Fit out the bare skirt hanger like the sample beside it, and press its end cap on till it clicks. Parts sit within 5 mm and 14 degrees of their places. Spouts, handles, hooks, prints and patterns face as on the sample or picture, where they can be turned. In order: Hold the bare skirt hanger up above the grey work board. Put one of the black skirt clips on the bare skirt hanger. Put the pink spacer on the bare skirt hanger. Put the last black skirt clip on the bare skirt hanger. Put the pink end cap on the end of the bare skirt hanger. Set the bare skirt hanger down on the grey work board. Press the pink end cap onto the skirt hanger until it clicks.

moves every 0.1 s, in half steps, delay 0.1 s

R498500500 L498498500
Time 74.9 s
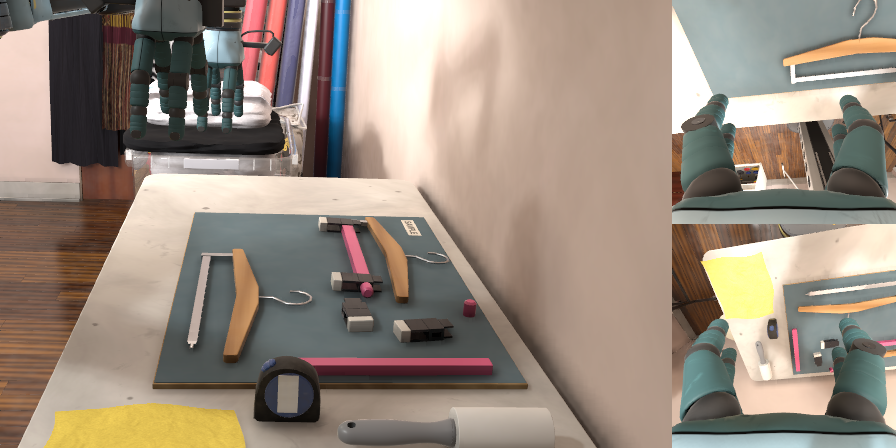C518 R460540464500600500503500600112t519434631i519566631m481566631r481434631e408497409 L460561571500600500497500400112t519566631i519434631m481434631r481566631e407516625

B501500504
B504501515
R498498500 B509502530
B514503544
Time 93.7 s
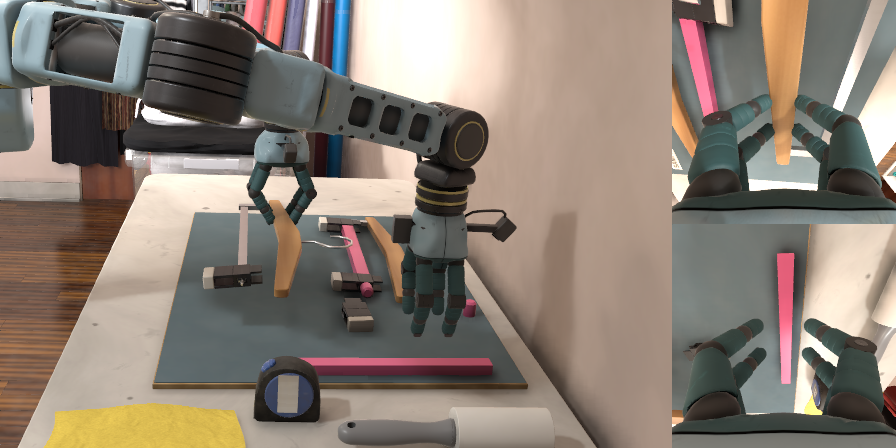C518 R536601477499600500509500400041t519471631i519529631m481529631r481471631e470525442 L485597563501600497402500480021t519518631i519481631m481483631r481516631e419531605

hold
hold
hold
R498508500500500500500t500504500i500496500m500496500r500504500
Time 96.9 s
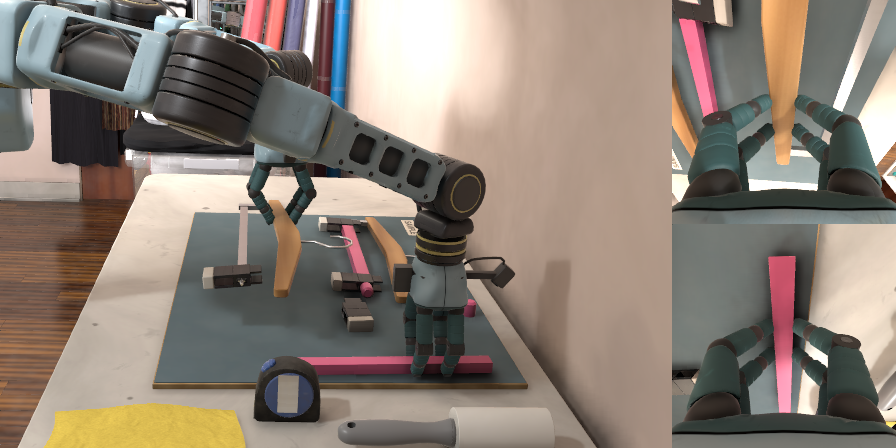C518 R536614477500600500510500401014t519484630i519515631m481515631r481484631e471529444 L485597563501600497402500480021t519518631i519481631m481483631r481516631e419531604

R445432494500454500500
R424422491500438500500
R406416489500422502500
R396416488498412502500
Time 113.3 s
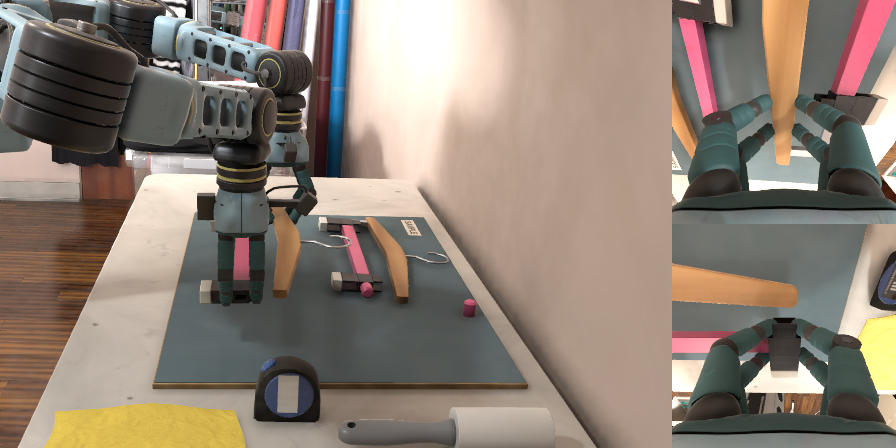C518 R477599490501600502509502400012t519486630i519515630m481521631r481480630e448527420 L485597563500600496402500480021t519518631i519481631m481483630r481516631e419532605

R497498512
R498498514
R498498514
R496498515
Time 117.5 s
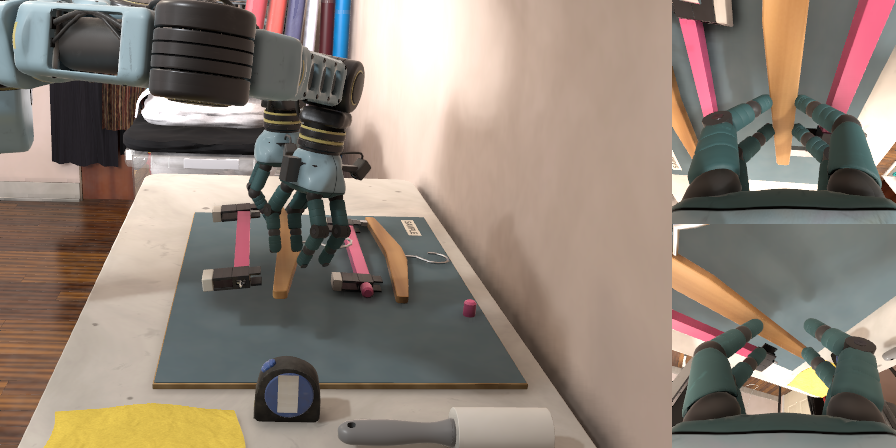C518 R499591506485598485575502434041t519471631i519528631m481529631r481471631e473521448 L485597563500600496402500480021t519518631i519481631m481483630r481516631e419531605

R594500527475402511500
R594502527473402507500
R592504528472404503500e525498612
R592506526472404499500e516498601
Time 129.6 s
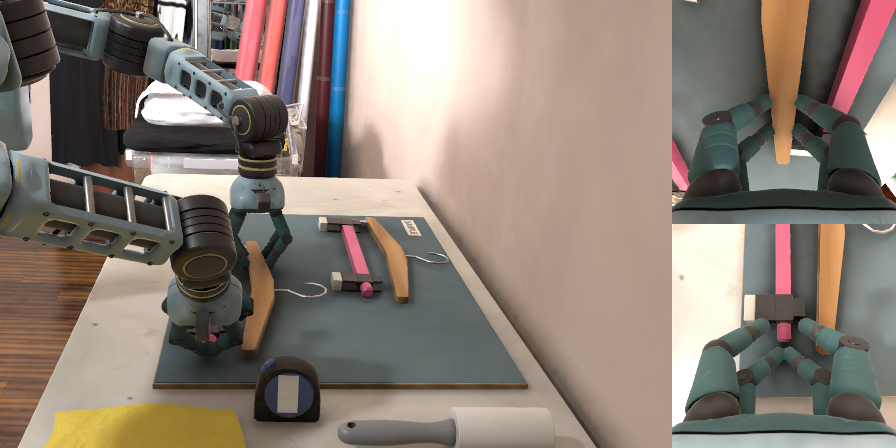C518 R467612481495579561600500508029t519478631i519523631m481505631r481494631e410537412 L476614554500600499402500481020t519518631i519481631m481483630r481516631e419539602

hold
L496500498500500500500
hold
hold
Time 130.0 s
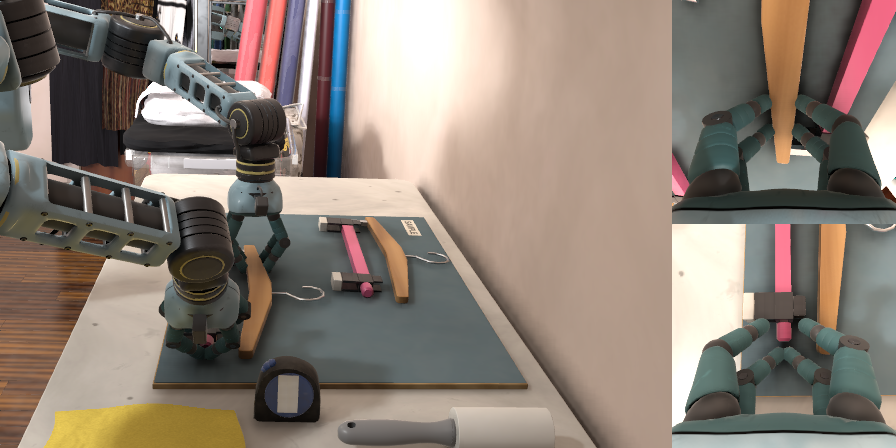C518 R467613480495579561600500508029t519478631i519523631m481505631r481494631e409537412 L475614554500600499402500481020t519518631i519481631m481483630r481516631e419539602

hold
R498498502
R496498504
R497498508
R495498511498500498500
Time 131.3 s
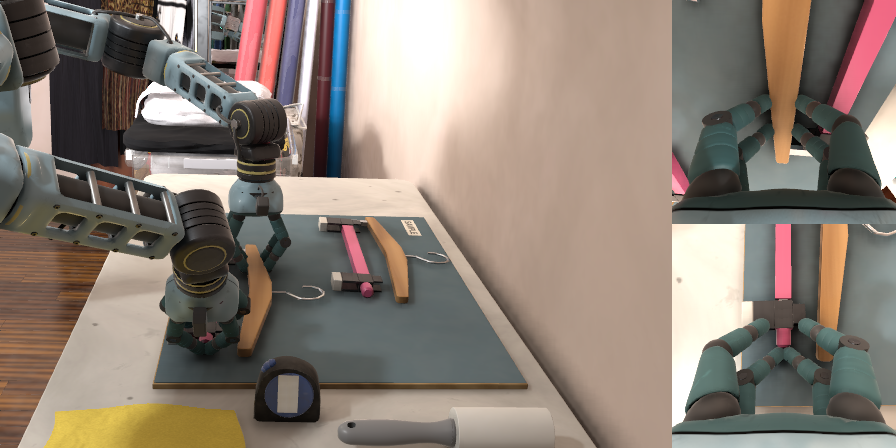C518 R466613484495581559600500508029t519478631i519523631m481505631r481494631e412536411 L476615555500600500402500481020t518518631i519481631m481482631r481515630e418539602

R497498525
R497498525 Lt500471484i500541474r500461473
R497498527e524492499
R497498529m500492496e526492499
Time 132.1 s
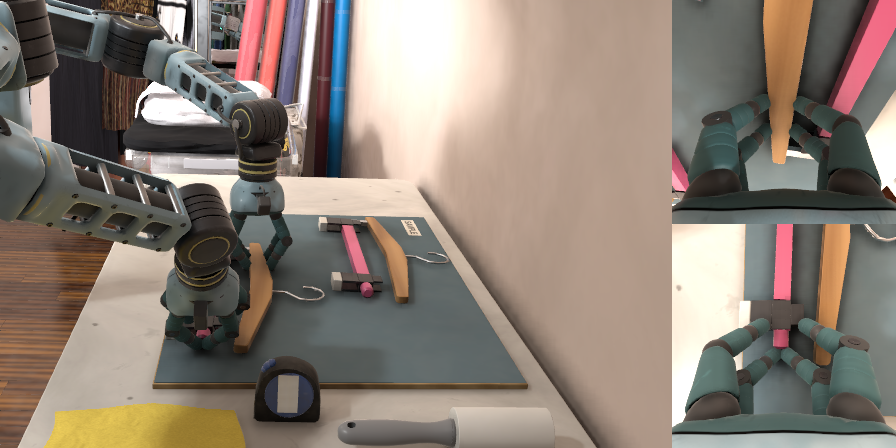C518 R466613487495582557600500509029t519478631i519523631m481503630r481490631e417533411 L476615557500600501402500480020t517516630i519479631m481479631r481512630e418539603

R498498500500500500500e500502500 L498496500498500500500
hold
hold
hold
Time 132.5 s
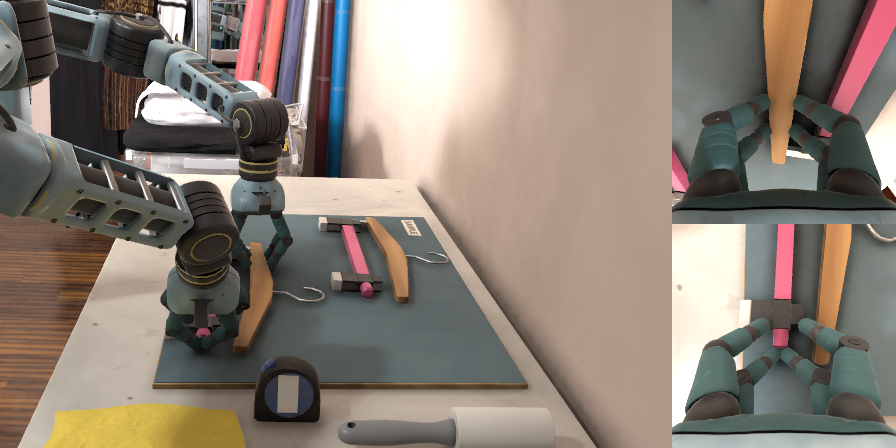C518 R466613487494582557600501509029t519478631i519523631m481503630r481490632e417533411 L476614557500600500402500480020t518516630i519479631m481479631r481512630e418539603

hold
hold
R499500494
R498500486
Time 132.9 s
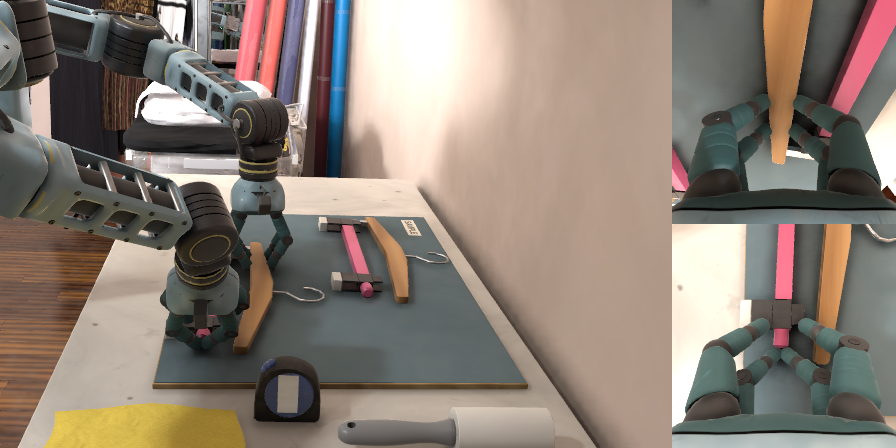C518 R466612487494582557600501509029t519478631i519523631m481503630r481491632e417533411 L476614557500600500402500480020t519516630i519479631m481479631r481512630e418539603

R499500476
R499500470
R500500468
R501500470
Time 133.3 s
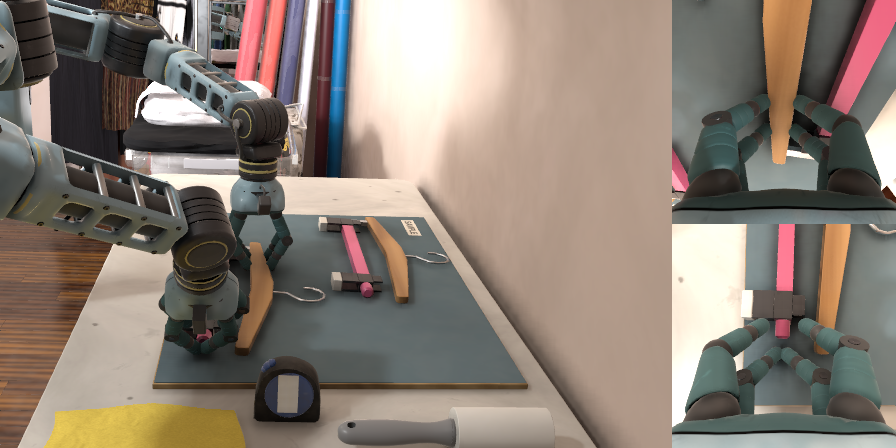C518 R466612482495582557600500509029t519478631i519523631m481503630r481491632e413533411 L476614557500600500402500480020t519516630i519479631m481479631r481512630e418539603

hold
R499500490
hold
hold
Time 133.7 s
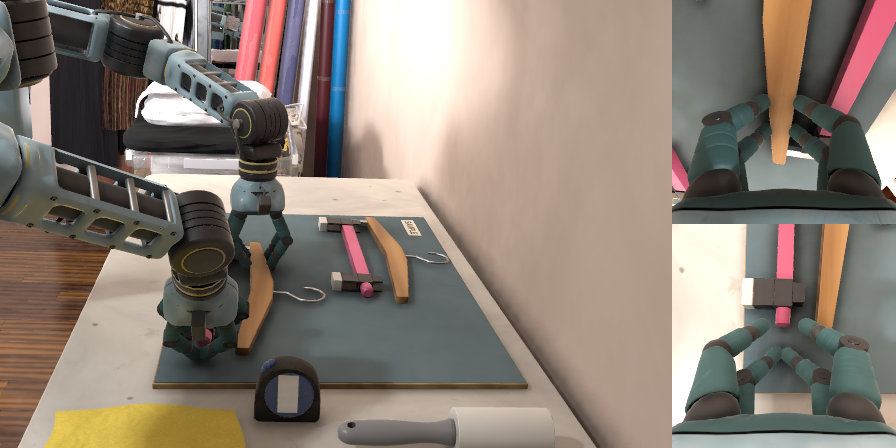C518 R466612480495582557600501509029t519478631i519523631m481503630r481491632e412533411 L476614557500600500402500480020t519516630i519479631m481479631r481512630e418539603

hold
R498496498t500494500i500505500m500525501r500481499 L496500500500500500500t500486494i500524490m500524490r500480490
R499492494 Lt500501500i500501500m500499500r500499500
R499482490 Lt500502500i500498500m500498500r500502500
R496474484 L498496500t500504500i500496500m500496500r500504500
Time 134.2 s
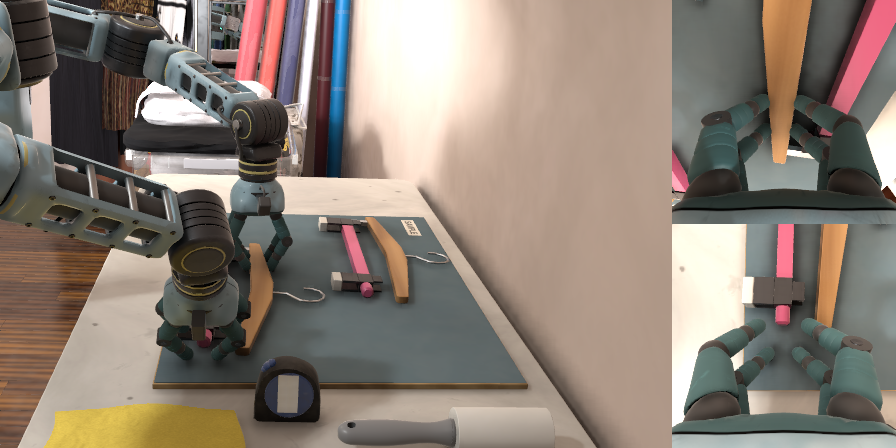C518 R467612479495582557600501508039t519472632i519527631m481524632r481475631e411533411 L476615557500600500402500480025t518518630i519477632m481477632r481515630e418539603

R492462481 L498492500t500507500i500494499m500494500r500511500
R489454477e460496503 L498488500t500508500i500494499m500494499r500512500
R483444476e452496505 L496480500t500506501i500498500m500498500r500510501
R481438476e446496506 L496470502r500508501
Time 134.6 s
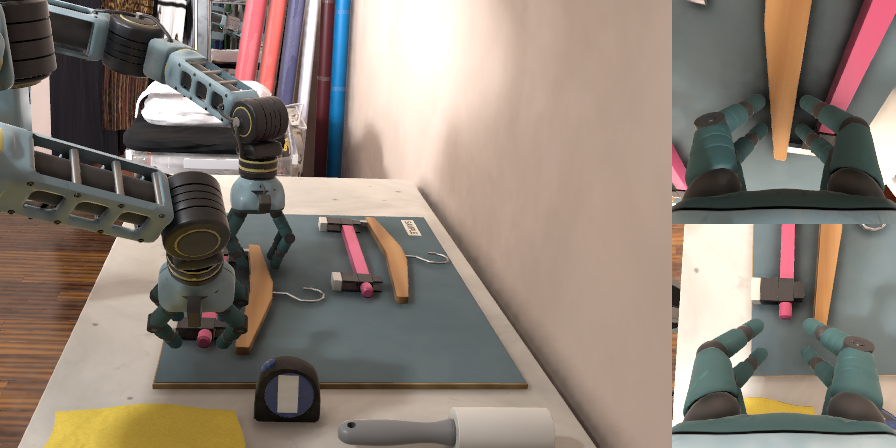C518 R466604475495582557600500508040t519472632i519528631m481528631r481472631e404532411 L476613556500600500402500480038t518526630i519472631m481472631r481524630e418538603

R475434479 L490454501i500501500m500501500r500506501
R475432479 L486440502r500502500
R476438481 L478428499r500499500
R478446484 L471422497
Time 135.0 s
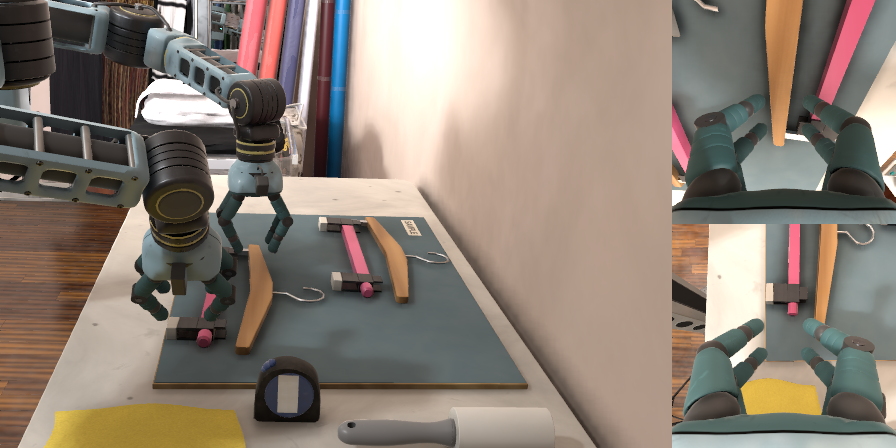C518 R462593471495582557600500508040t519472632i519528631m481528631r481472631e395530413 L474604557500600500402500480038t518527631i519473631m481473631r481529631e418534607

R484462488 L468422498
R489474493 L470430499
R494486497 L476446499
L484464500
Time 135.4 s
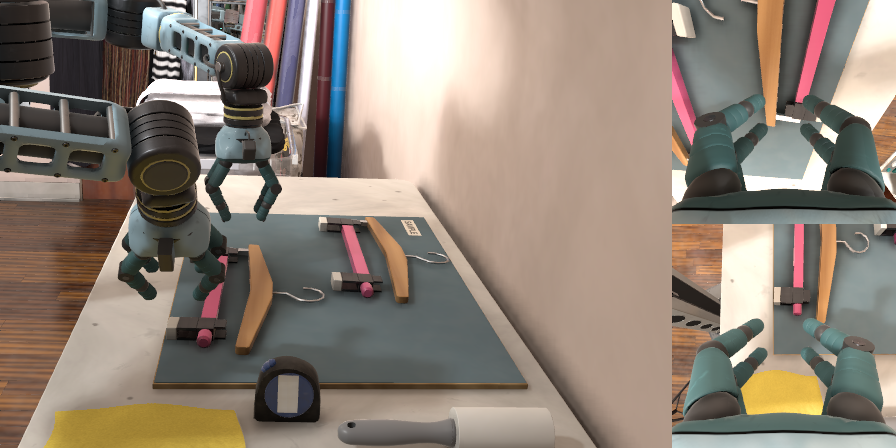C518 R460588469495582557600500508040t519472632i519528631m481528631r481472631e391528414 L469592556501600500402501480038t518527631i519473631m481473631r481527631e417528611

L490480499
hold
hold
hold
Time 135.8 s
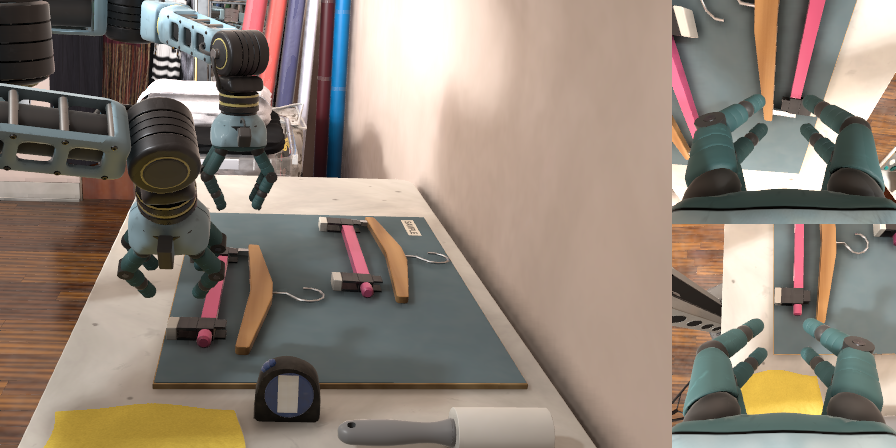C518 R460588469495582557600501509040t519472632i519528631m481528631r481472631e391528414 L469590556500600500402500480038t518527631i519473631m481473631r481527631e416527612

hold
hold
hold
hold
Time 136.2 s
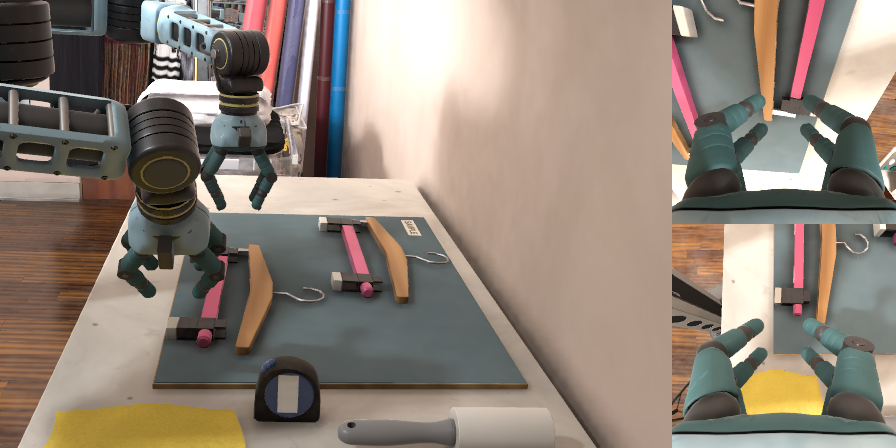C518 R460588469495582557600501509040t519472632i519528631m481528631r481472631e391528414 L469590556500600500402500480038t518527631i519473631m481473631r481527631e416527612

hold
hold
hold
hold
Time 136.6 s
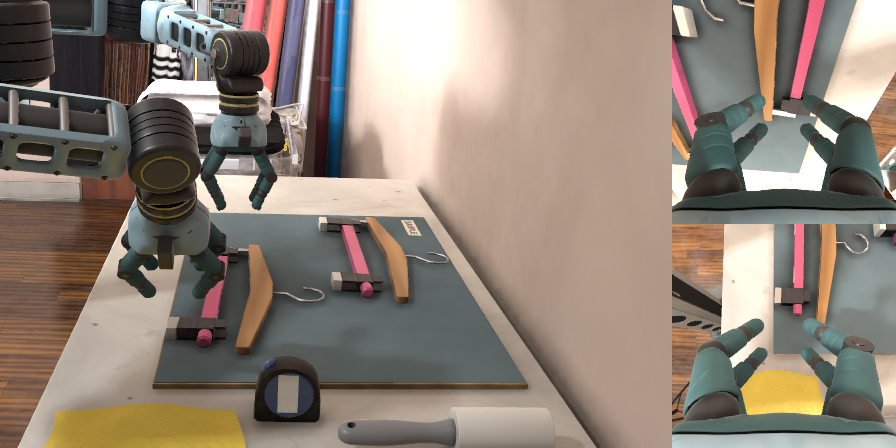C518 R460588469495582557600501509040t519472632i519528631m481528631r481472631e391528414 L469590556500600500402500480038t518527631i519473631m481473631r481527631e416527612

done
